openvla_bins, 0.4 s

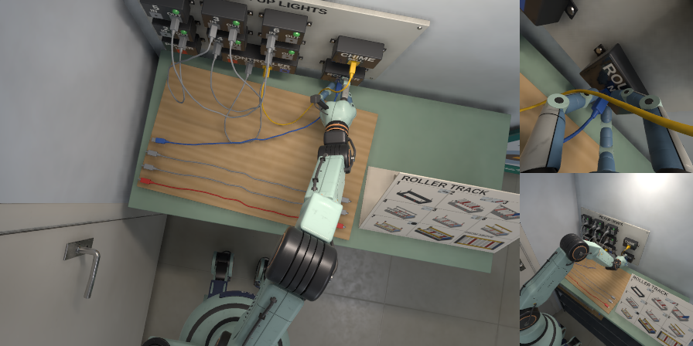R 223 -243 1061, 16 -84 52, 94 -4 -34, 22, tips 0 -21 146, 14 8 145, -18 10 146. Base. Camera 2015, 2 -8 -100

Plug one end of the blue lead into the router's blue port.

128 129 128 128 128 128 56 128 128 128 131 130 129 128 128 128 128 128 128
